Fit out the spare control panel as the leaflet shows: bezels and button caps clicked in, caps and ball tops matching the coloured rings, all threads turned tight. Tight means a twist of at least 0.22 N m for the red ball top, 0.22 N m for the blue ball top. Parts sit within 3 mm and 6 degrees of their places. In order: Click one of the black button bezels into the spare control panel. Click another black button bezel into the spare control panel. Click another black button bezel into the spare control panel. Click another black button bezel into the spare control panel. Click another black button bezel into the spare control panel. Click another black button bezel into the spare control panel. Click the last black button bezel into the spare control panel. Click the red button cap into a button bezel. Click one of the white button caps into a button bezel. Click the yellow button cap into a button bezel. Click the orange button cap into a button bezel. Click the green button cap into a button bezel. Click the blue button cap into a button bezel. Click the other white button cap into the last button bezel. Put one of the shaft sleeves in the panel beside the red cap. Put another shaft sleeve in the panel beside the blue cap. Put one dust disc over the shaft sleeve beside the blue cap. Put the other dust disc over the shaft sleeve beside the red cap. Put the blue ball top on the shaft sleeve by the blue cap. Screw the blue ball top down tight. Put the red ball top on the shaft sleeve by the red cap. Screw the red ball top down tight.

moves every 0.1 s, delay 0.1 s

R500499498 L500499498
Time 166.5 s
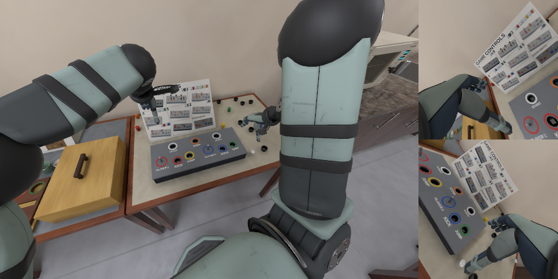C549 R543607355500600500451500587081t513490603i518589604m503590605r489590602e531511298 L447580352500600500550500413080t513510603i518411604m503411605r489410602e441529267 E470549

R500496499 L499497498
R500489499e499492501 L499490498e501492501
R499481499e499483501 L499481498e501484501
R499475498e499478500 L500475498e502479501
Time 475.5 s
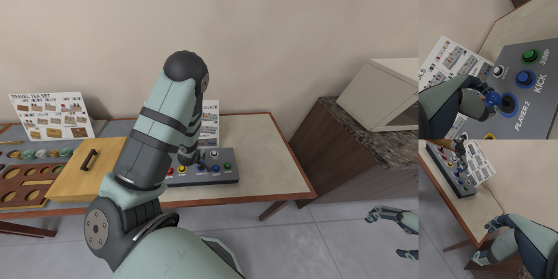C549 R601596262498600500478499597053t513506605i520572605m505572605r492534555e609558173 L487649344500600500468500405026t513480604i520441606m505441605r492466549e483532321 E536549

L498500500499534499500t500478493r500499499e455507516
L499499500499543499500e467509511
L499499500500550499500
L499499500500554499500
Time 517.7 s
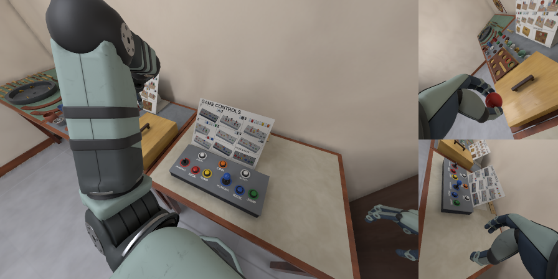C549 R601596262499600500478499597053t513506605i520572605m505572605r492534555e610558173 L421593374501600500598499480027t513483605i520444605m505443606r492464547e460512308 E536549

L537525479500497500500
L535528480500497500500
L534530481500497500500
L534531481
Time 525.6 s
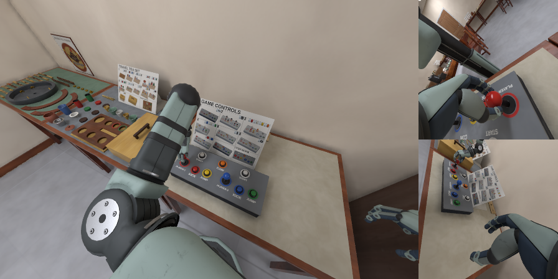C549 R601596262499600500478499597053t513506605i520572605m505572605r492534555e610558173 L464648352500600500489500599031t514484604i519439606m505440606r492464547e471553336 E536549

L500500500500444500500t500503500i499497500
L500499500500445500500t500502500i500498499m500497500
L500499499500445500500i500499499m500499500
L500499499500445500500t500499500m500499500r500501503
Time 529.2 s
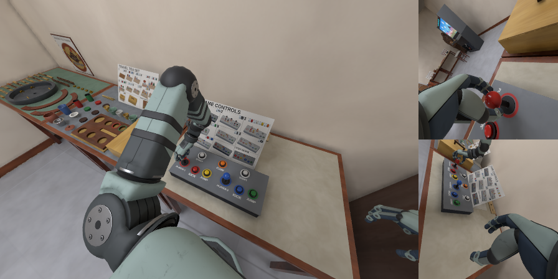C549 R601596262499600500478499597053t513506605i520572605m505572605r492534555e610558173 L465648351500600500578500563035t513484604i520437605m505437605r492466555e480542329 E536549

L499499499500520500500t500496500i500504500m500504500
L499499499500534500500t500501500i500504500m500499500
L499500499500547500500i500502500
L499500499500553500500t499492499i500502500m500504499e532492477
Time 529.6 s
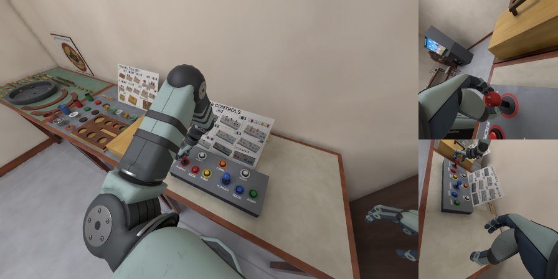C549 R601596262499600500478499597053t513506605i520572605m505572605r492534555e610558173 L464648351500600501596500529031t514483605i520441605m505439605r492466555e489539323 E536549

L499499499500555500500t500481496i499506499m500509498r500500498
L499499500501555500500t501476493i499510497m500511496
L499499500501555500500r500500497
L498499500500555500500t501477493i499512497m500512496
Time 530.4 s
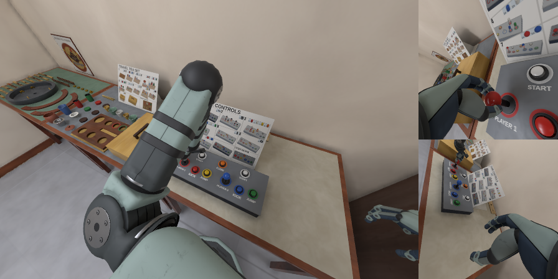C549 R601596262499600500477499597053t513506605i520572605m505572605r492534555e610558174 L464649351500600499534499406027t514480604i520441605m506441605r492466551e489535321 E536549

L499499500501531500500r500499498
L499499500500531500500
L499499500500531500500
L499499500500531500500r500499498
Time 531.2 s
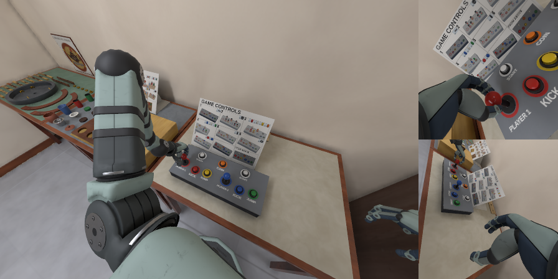C549 R601596262499600500478499597053t513506605i520572605m505572605r492534555e610558174 L465649351500600499447499415026t514481605i521442605m506441605r492465547e448534328 E536549

L500499500500556500500
L501499499500557500500
L501499499500556500500
L500499499500556500500
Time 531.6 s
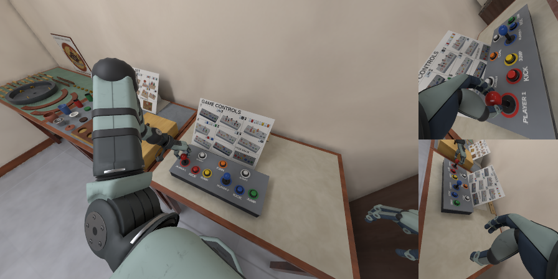C549 R601596262499600500478499597053t513506605i520572605m505572605r492534555e610558174 L465649352501600500402501478026t515481605i521442605m506441605r492465547e445539330 E536549

L500499499500556501500t499477493r500499500
L500499499500557501500
L500499499499556501500
L500499499499556501500
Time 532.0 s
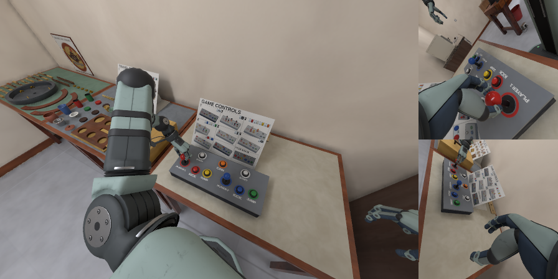C549 R601596262499600500478499597053t513506605i520572605m505572605r492534555e610558173 L465649351501600500423500564026t515480604i521441605m506441605r492464547e457548336 E536549

L500499498500556501500
L499499498500557501500
L499499499500553501500
L500499499500545501500t499484496i498508498m500509498
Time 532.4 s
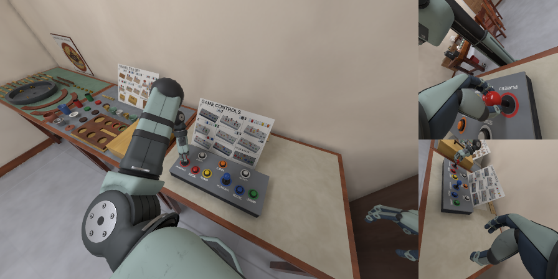C549 R601596262499600500478499597053t513506605i520572605m505572605r492534555e610558173 L464649351500600500492500600026t514480604i521441605m506441605r492464547e478554334 E536549

L500499499500533501500m500508498
L499499499500516501500t499482495i498509498m499509497
Lt500479494i499511497m499511496
L499499499500500500500t500477493i499512497
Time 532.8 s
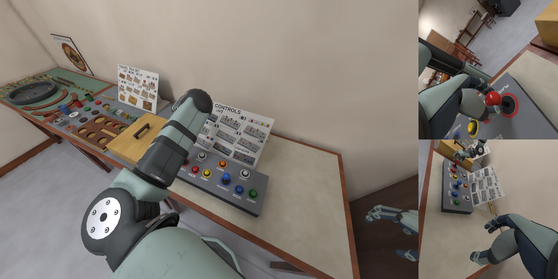C549 R601596262499600500478499597053t513506605i520572605m505572605r492534555e610558173 L464648352499600500530500595027t513481605i520441605m505441606r492464547e489557331 E536549

Lm500511496
L500499499500498500500t500487497i499506499m500506498
L500499499500495500500t500499500i499500500m500501500
L499499499500491500500t500501500i499499500m500499500
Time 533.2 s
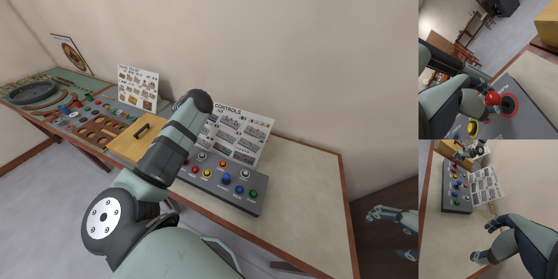C549 R601596262499600500478499597053t513506605i520572605m505572605r492534555e610558173 L464648352499600500528500596027t513481605i521441606m505441605r492464547e488557331 E536549

L499499499500486500500t500501500
L499499499501475500500i500499500m500499500
L499500499501460500500t501501500i500499500m500499500
L499500499500450500500t501504500i500496500m500496500
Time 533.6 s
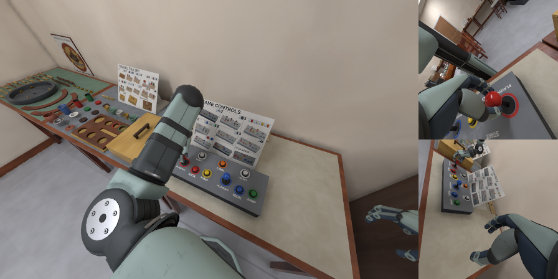C549 R601596262499600500478499597053t513506605i520572605m505572605r492534555e610558173 L464648352499600501500499600031t513483605i520439606m505439606r492464547e475554335 E536549

L499499499500445499500
L499499499500444499500i500498500m500498500r500501502
L500499499500445499500t499500500r500501504
L500499499500445500500r500501504
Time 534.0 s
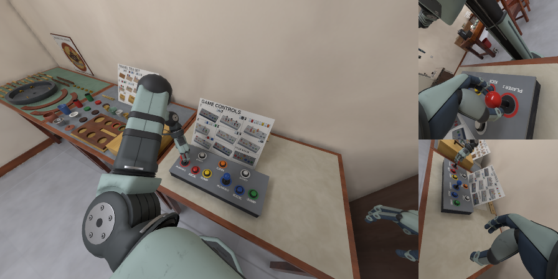C549 R601596262499600500478499597053t513506605i520572605m505572605r492534555e610558173 L465649351500600500428500570038t513486605i520436606m505436606r492464548e455547335 E536549

L500499499500445500500r500501505
L500499500500445500500r500501504
L499499500500446500500r500501504
L499499499500445500500
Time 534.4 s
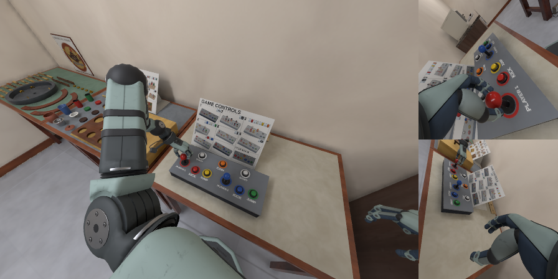C549 R601596262499600500478499597053t513506605i520572605m505572605r492534555e610558174 L465649351500600499400500496037t513486605i520436606m505436606r492466554e446540331 E536549

L499500499501445500500
L499500500501446500500
L499499500500447501500
L499499500500451501500e525490498
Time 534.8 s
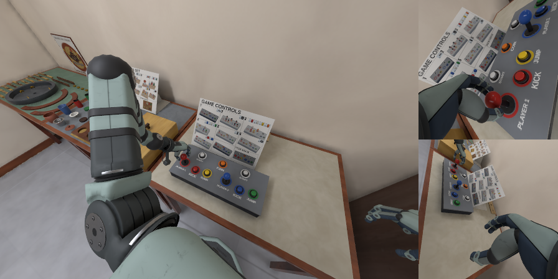C549 R601596262499600500478499597053t513506605i520572605m505572605r492534555e610558174 L465649351501600499433500425037t513486605i520436606m505436606r492466555e446535328 E536549

L500499500501459500500
L500499500501466500500
L499499499500470500500
L499499499500470500500
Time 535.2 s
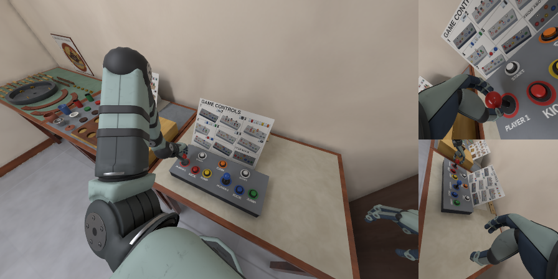C549 R601596262499600500478499597053t513506605i520572605m505572605r492534555e610558174 L465649351501600499485499401037t513486605i520436606m505436606r492466555e464532327 E536549

L500499499500470500500
L500500500501470500500
L499500500501469500500
L498500500500462500500
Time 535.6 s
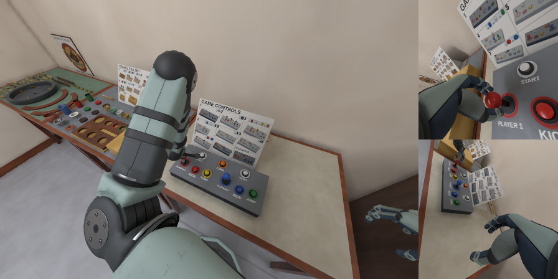C549 R601596262499600500478499597053t513506605i520572605m505572605r492534555e610558174 L464649352501600500528500404037t513486605i520436606m505436606r492466555e487535322 E536549

L498499500500454500500
L498499500500448500500
L498500500500446500500
L499500500500444500500
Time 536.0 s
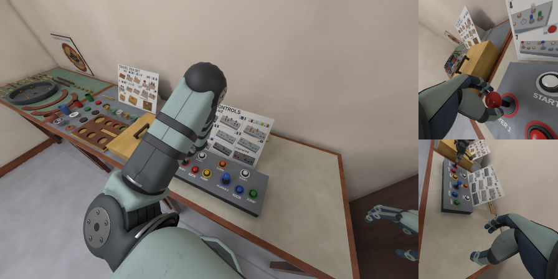C549 R601596262499600500478499597053t513506605i520572605m505572605r492534555e610558174 L464649352501600500575500434037t513486605i520436606m505436606r492466555e496536318 E536549

L499500499500444500500
L499500499500444500500
L498500499499445500500
L498500499499451500500
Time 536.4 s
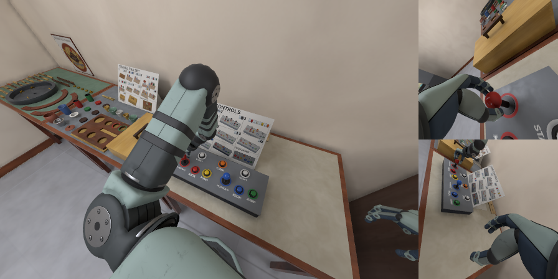C549 R601596262499600500478499597053t513506605i520572605m505572605r492534555e610558173 L464649352500600501598500520037t513486605i520436606m505436606r492466555e488540325 E536549

L498500499499458500500
L499500499500473500500
L499499499500489500500
hold
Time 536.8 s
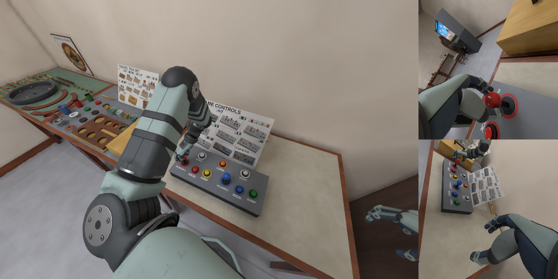C549 R601596262499600500478499597053t513506605i520572605m505572605r492534555e610558173 L465649351500600501576500565037t513486605i520436606m505436606r492466555e480543329 E536549

hold
L500500499500504500500t500498500i500502500m500501500
L499500499500508500500t500495500i500505500m500505500
L499500499500513500500t500494500i500506500m500506500
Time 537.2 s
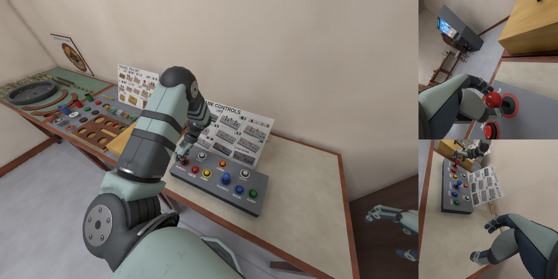C549 R601596262499600500478499597053t513506605i520572605m505572605r492534555e610558173 L464649351499600500578500563035t513485605i520437606m505436606r492466555e481542329 E536549

L499499500500519499500t500498500i500506500m500506500
L499500499500533500500t500500499
L499500499500547500500t500490498i499505499m500504499r500500499
L499499500500554500500t501480495i499508497m500507497r500500497
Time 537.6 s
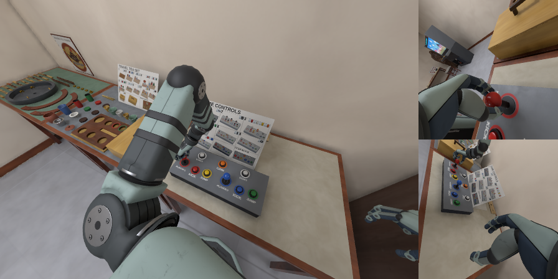C549 R601596262499600500478499597053t513506605i520572605m505572605r492534555e610558173 L464649351500600500596500529030t513484605i520442606m505442606r492466555e490539323 E536549

L499499500500555500500t501474493i498511497m500509496
L499499500501555500500i499511497
L498499500501555499500i498512497m500510496r500500498
L498499500500555499500r500500498
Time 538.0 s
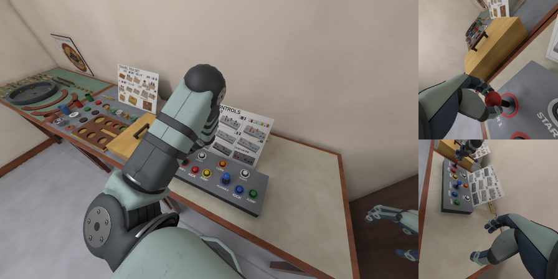C549 R601596262499600500478499597053t513506605i520572605m505572605r492534555e609558174 L464649352500600500587500451027t514481605i520441606m505441605r492466552e496536317 E536549

L499499500500554500500r500500498
L499499500500546500500e478496511
L499499500500536499500t500477493i499513496r500500498
L499499500500531499500
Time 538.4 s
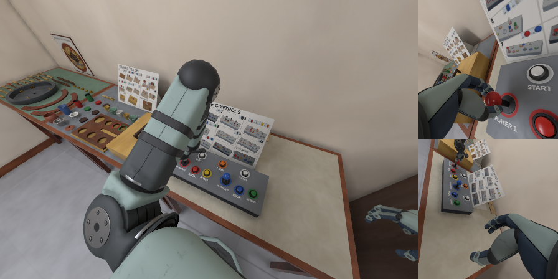C549 R601596262499600500477499597053t513506605i520572605m505572605r492534555e610558173 L464649351500600499534499406027t514481605i519441606m505442605r492466550e488534321 E536549

L499499500500531499500t499479494i499512497m500509497r500499498
L498499500501531500500t499484496i499509498m500507498r500499498
L498499500501530500500t500482495m500508497
L499499500500531500500t500479494i499511497m500510497r500499499
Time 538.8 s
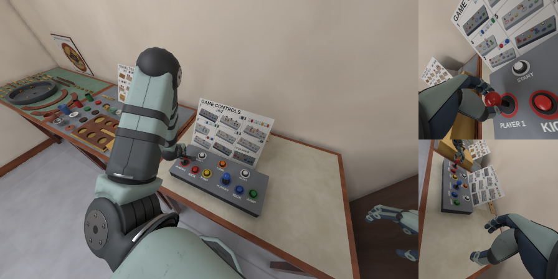C549 R601596262499600500477499597053t513506605i520572605m505572605r492534555e610558173 L465649351501600500490500400027t513481605i520441606m505441605r492465548e462532327 E536549

L499499500500536500500t500477493i498513497m500511496
L500499500500543500500
L500499500500549500500r500499500
L500499500500554500500i499513496
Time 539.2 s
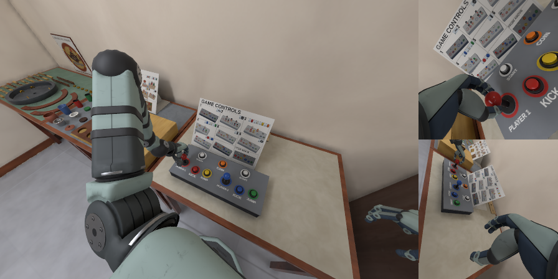C549 R601596262499600500478499597053t513506605i520572605m505572605r492534555e610558174 L465649351501600499447500415027t513481605i520441606m505442605r492464547e447534328 E536549

L500499500500556500500
L500499500500556500500
L500499499500557500500
L500499499499557500500
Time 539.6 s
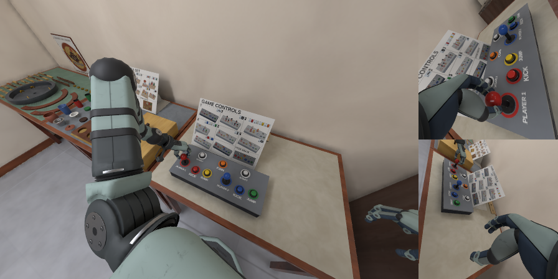C549 R601596262499600500478499597053t513506605i520572605m505572605r492534555e610558174 L465649351500600500401500487027t513481605i521442605m505442605r492464547e445540331 E536549

L500499499499557500500
L500499499500556501500
L500499499500556501500
L499499499500556501500
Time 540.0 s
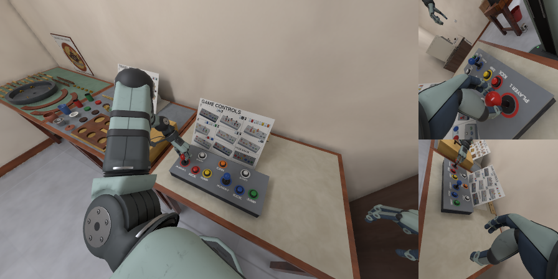C549 R601596262499600500478499597053t513506605i520572605m505572605r492534555e610558173 L465649351500600500422500563027t513481605i521442605m505442605r492464547e457548335 E536549

L499499499500557501500
L499499499500557501500
L499499499499552501500
L499499499500545501500t501479494i498511497m500509497
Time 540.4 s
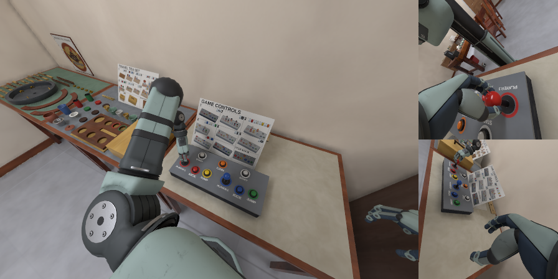C549 R601596262499600500478499597053t513506605i520572605m505572605r492534555e610558173 L464649351500600500493500600027t512481605i521442605m505442605r492464547e478554335 E536549

L500499499500532501500t501481495i498510497m500508497
L500499499500516501500t501483496i498509498
L499499499t501481495i498511497
Lt501479494i498512497m500510497
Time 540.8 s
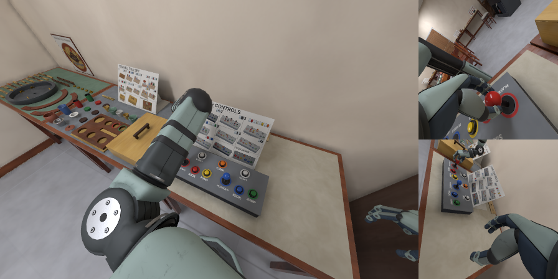C549 R601596262499600500478499597053t513506605i520572605m505572605r492534555e609558173 L464649352499600500530500595027t513481605i520441606m505442605r492464547e489557331 E536549

L499499499500500500500t500483496i499510498m500507498
hold
L499499499500499500500t500491498i499505499m500504499
L499499499500495500500t500499500i500501500m500501500
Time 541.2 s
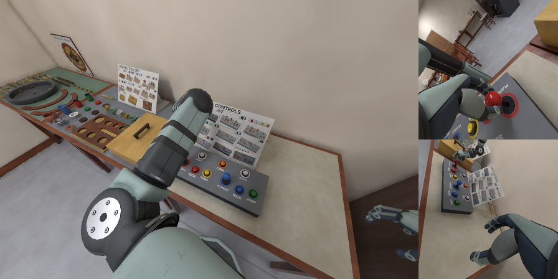C549 R601596262499600500478499597053t513506605i520572605m505572605r492534555e610558173 L464649352499600500529500596028t513482605i520441606m505441606r492464547e489557331 E536549

L499499499500491500500t500501500i500499500m500499500
L499499499500486500500
L499500499500475500500i499499500m500499500
L499500499500460500500t501500500i499499500
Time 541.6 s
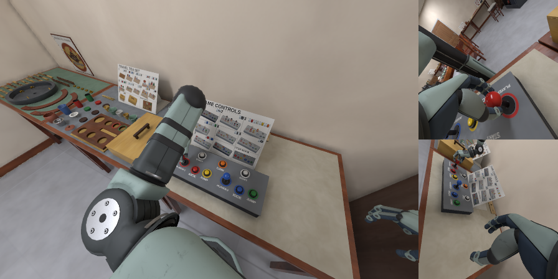C549 R601596262499600500478499597053t513506605i520572605m505572605r492534555e610558173 L464649351499600500507500600031t512484605i520440606m505440606r492464547e480555334 E536549

L499499500501449500500t501504500i500496500m500496500
L499499499501445499500i500496500
L499499499500445499500r500500501
L500499499500445500500t499500500r500501504
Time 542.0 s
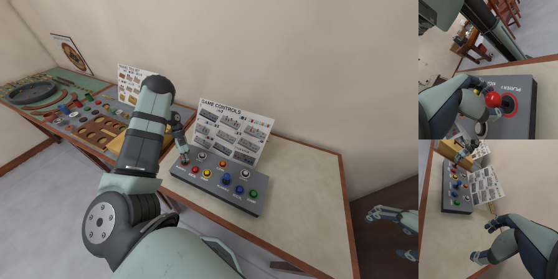C549 R601596262499600500477499597053t513506605i520572605m505572605r492534555e610558173 L465649351500600500436500576038t513487605i520436606m505436606r492464547e459549336 E536549

L500499499500445500500r500501504
L500499499500445500500i500501499r500501504e476484491
L499500499500445499500r500501504
L499500500500445500500t500499500r500501504
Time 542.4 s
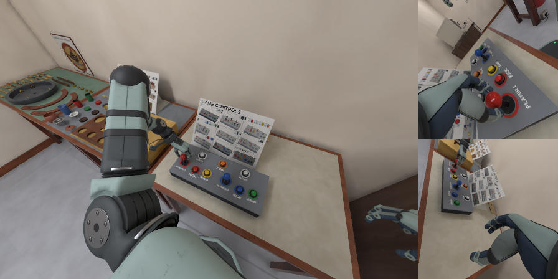C549 R601596262499600500478499597053t513506605i520572605m505572605r492534555e610558173 L465649351500600499400500506037t512486605i520436605m505436606r492465552e447542332 E536549

L499499500500445500500r500501503
L499499499501445500500
L500499499501446500500
L500499500500447501500
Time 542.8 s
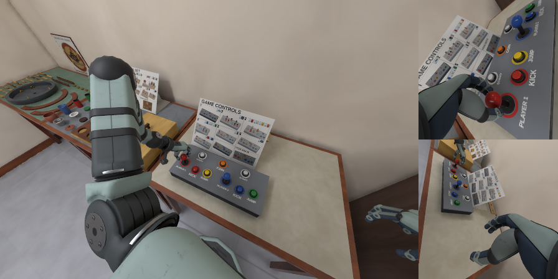C549 R601596262499600500478499597053t513506605i520572605m505572605r492534555e610558174 L465649351501600499420500440037t512486605i520437605m505436606r492466555e444537329 E536549

L499499500500450501500
L499499500501459500500e534492499
L500499500501467500500
L499499500500470500500
